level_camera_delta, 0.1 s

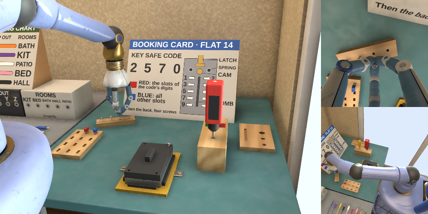R -160 383 978, 0 100 0, 82 0 -57, 0, tips 0 -7 145, 7 4 145, -7 4 144. Base. Camera 1197, -1 36 93, 100 4 0

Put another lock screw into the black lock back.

R512480472500500500500t500507496i490495494m510494494
